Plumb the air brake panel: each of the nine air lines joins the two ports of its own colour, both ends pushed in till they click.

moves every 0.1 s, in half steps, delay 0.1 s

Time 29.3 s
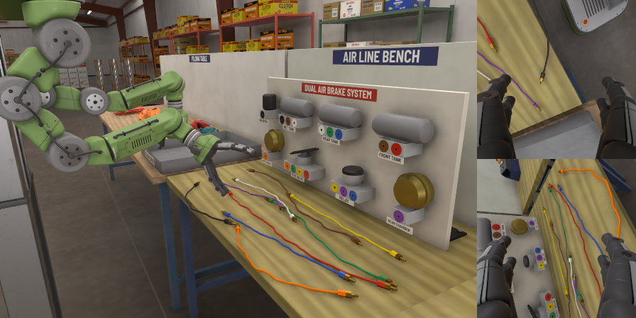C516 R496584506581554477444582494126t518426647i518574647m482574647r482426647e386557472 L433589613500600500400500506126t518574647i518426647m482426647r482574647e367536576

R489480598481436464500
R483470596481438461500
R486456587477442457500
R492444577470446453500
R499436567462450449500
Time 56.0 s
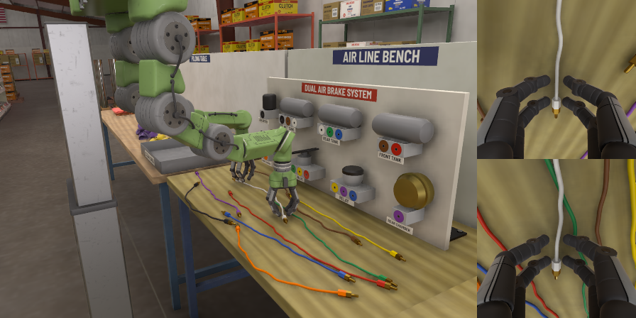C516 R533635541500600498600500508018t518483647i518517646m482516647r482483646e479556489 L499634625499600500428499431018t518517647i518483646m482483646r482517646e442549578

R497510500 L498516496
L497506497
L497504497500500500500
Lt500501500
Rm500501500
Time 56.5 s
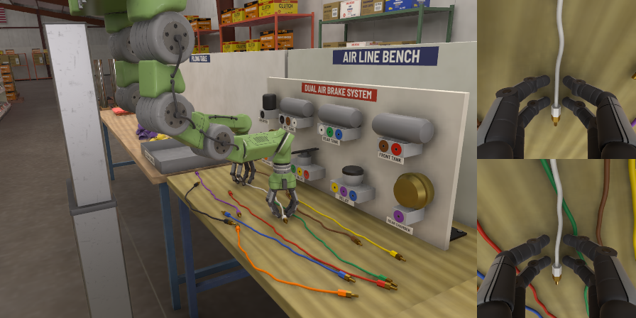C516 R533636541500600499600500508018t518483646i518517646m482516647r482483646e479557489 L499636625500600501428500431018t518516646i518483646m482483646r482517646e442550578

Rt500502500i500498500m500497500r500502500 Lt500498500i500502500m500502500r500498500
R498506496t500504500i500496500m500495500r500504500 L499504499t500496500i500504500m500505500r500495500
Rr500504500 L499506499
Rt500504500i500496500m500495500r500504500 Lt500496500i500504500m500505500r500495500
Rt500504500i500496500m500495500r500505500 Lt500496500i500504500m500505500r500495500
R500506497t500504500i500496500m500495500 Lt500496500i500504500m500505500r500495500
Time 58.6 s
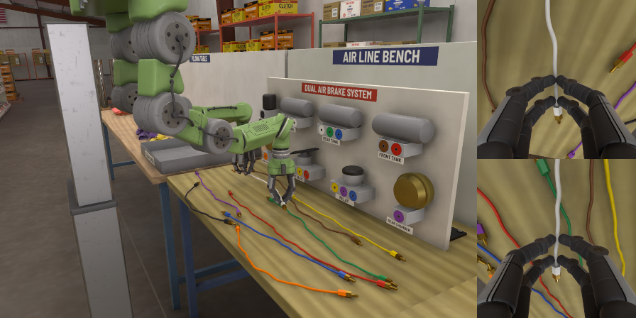C516 R532623543500600499600500508002t518492648i518511648m482507648r482489648e478553489 L500623623499600501428500431000t518506648i518491648m482492649r482509649e440546576

hold
hold
hold
hold
R487488502500498500500 L486488503500502500500
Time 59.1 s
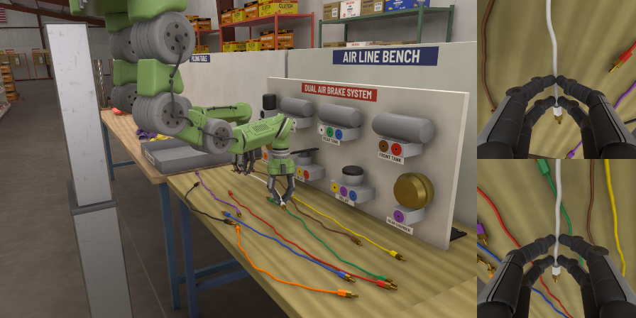C516 R532623543500600499600500508002t518492648i518511648m482507648r482489648e478553489 L500623623499600501428500431000t518506648i518491648m482492649r482509649e440546576

R472472504501494501500 L469474510500506500500
R451456509501488501500 L444458517499510499500
R433446514503486500500 L423446525499514499500
R416454521501486499500r500531483 L411452529499514499500
R409470525500486500500 L404468531500512500500
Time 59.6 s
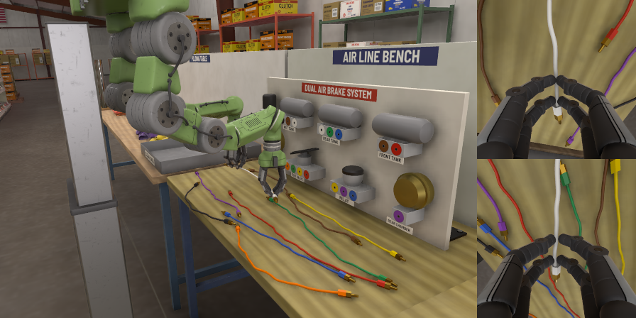C516 R521614546501600500599499517002t518492648i518511648m482507648r482489648e471551485 L487614627500600500422500437000t518506648i518491648m482492649r482509649e430544573

R408486530500488503500 L401484531500510503500
R411496532500490503500 L400494533500510503500
R408502532500490503500 L400500533499510501500
R407502531500490503500 L399502530500508500500
R407504531500492500500 L398504529501508501500
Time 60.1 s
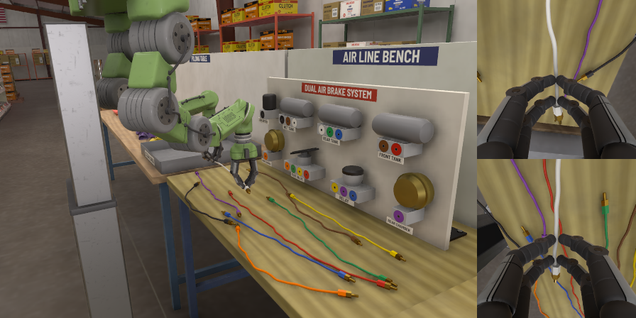C516 R498611554500600500597500526002t518492648i518511648m482507648r482489648e465550484 L462611635500600499417500444000t518506648i518491648m482492649r482509649e422544570

R407504531500492500500e483506509 L398504529501508501500e488502495
R409514528501492501500e492504506 L398512529501508501500e483510501
R418530528501492501500 L404524528501508501500
R436554520 L423550522500506503500
R455572513501496501500 L445574515500504503500
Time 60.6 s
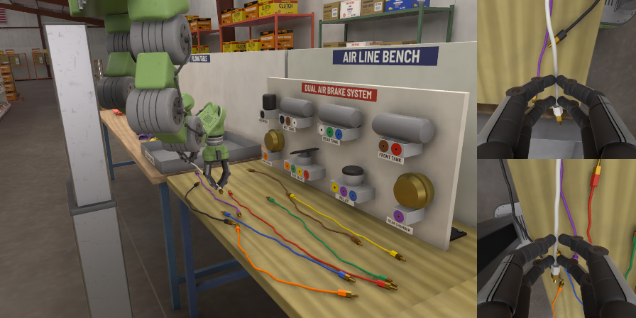C516 R474615562501600500594500534002t518492648i518511648m482507648r482489648e460550486 L435614643501600500413501450000t518506648i518491648m482492649r482509649e416547569

R476576505 L469580507
R489566501 L486570501
R494546497501500501500 L494550497
R497526497 L499528499
R499510499 L500512497
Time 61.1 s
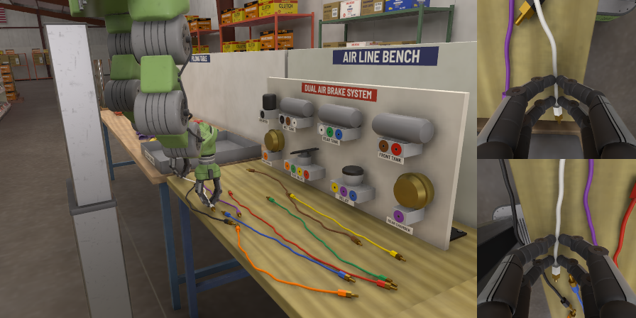C516 R467633564500600500594500535002t518492648i518511648m482507649r482489648e459556489 L427633646500600499412499452000t518506648i518491648m482492649r482509649e415554572

hold
R500500497
hold
hold
hold
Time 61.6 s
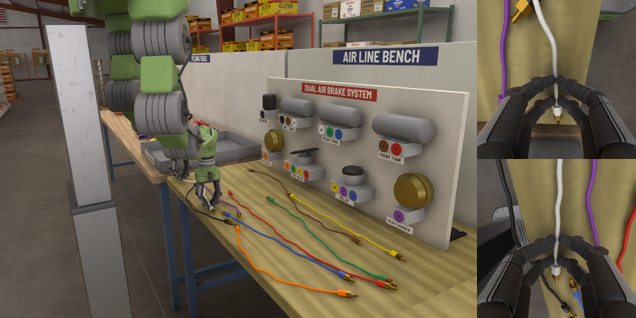C516 R467634564500600500594500535002t518492648i518511648m482507648r482489648e459556489 L427634646500600500412499452000t518506648i518491648m482492649r482509649e415554571

Rt500521489i500470484 Lt500480489i500529484
Rt500515492i500477488m500477487r500524488 Lt500486492i500522488m500523487r500476487
Rt500502496i500492495m500494494r500508494 Lt500499496i500506495m500506494r500493494
Rt500492498i500504498m500508498r500496498 Lt500509499i500494499m500493498r500506498
Rt500491499i500507499m500510498r500493498 Lt500511499i500491499m500491498r500508498
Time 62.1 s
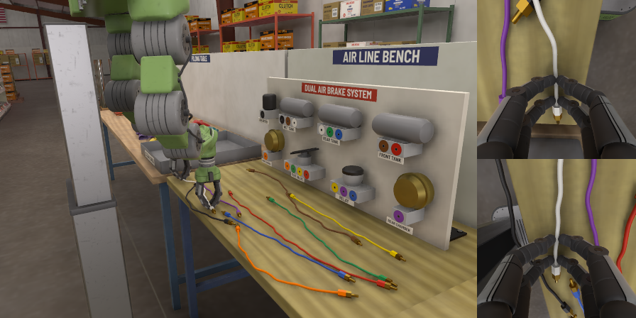C516 R467634564500600500594500535003t518491647i518510648m482508648r482489648e459556489 L427634646500600500412500452000t518507647i518492647m482491648r482509648e415554571

Rt500491500i500509500m500511500r500492500 Lt500511500i500490500m500490499r500509499
Rt500496500i500505500m500506500r500495500 Lt500505500i500494500m500494500r500505500
Rt500500501i500502500m500502500r500499500 Lt500500501i500498500m500498500
Rt500501500m500499500 Lm500501501r500500501
R499492499 L499492499t500499500
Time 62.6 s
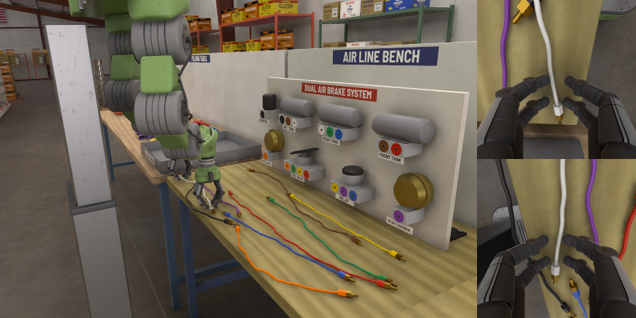C516 R467634564500600500594500535019t518482647i518517646m482518646r482482646e459556489 L427634646500600500412500452020t518518647i518482646m482482646r482518646e415554571

R499482499 L499482499
R498466496e500496494 L499466499
R498452496e500496494 L500452497
R500450497 L500450497
R500458497 L500456497
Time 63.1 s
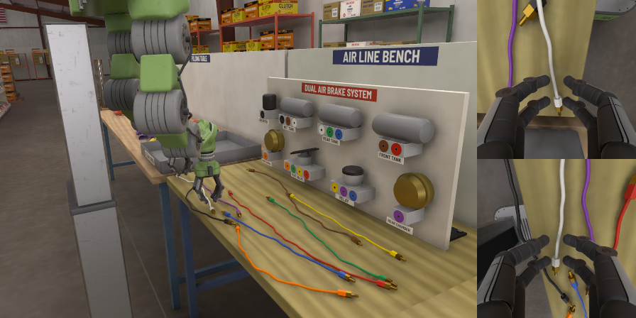C516 R467626564500600500594500535018t518483646i518517646m482517646r482483646e459554487 L427626646500600500412500452019t518517646i518483646m482483647r482517647e415550570

R499474499 L499472499
L499488499
hold
hold
B500499500
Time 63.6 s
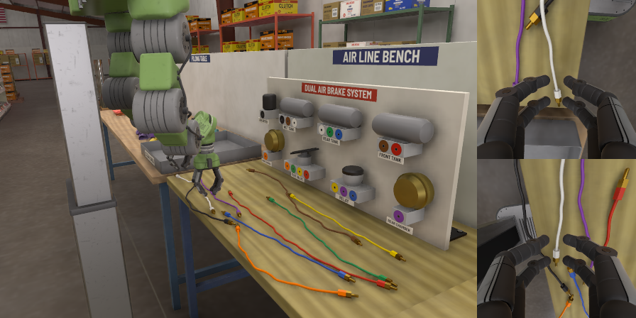C516 R467622564500600500594500535018t518483646i518517646m482517646r482483646e459553488 L427622646500600500412500452019t518517646i518483646m482483647r482517647e415549570

R500498497 B502492500
B505477500
B508463500
B509457500
B509460499
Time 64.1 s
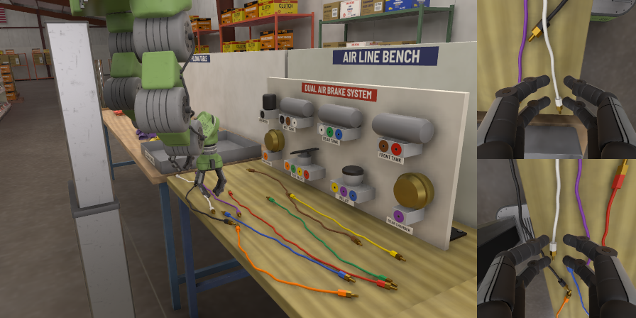C516 R471622559500600499594500535018t518483646i518517646m482517646r482483646e464553480 L431623640500600499412500452019t518517646i518483646m482483647r482517647e420549563

B507471499
hold
hold
hold
hold
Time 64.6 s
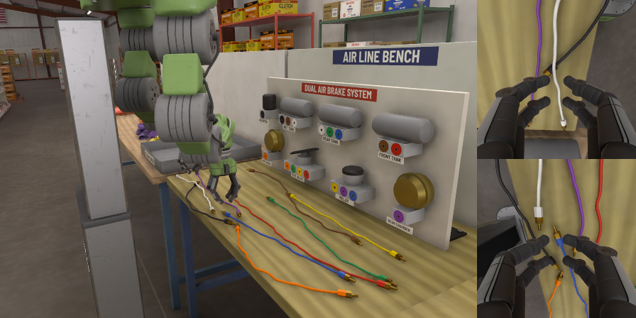C516 R481622547499600500594500535018t518483646i518517646m482517646r482483646e472553472 L441622629499600500412499452019t518517646i518483646m482483647r482517647e428549554

hold
hold
hold
hold
hold
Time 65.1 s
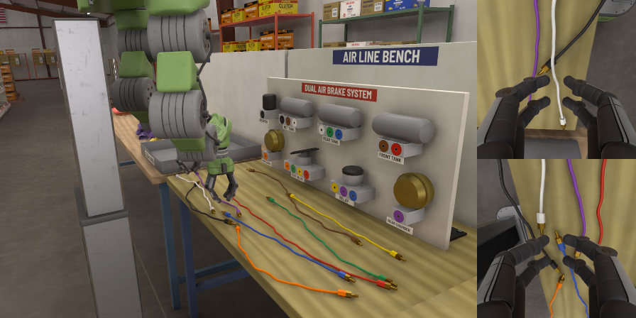C516 R481622547499600500594500535018t518483646i518517646m482517646r482483646e472553471 L441621628499600500412499452019t518517646i518483646m482483647r482517647e428549554

hold
R514500494 L511500499
R537498480 L534498490
R573498461500498500500 L566496481501502499500
R603500450 L591496475
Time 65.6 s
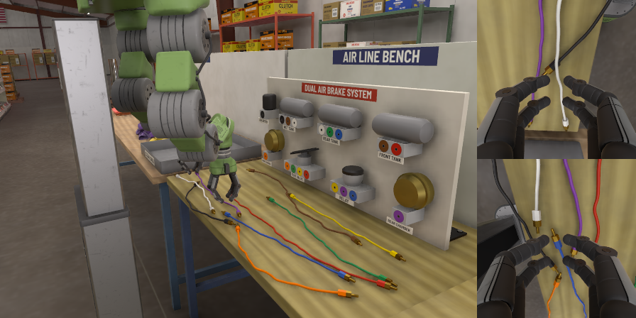C516 R486622546500600500594500535018t518483646i518517646m482517646r482483646e474554469 L445622629500600500412500452019t518517646i518483646m482483647r482517647e429549554

R614502444500498500500 L599498471500502500500
R611500444501498499500 L598500470
R606500443500496497500 L596500469
R606498440 L595500465500502497500
R606498437499496499500 L595498462
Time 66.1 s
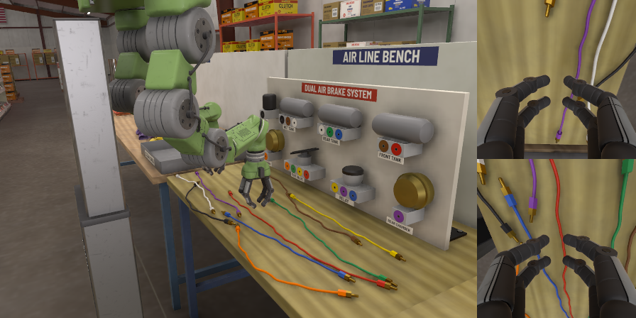C516 R513622533499600501593500538018t518483646i518517646m482517646r482483646e477555464 L470622622499600500412499453019t518517646i518483646m482483647r482517647e434548555

R606498434499496499500 L596498457499502499500
R609500431499496499500 L594498453499502499500
R607500430500496497500 L593498452501502499500
R604498430500494497500 L590498449501504499500
R601498427 L590498446
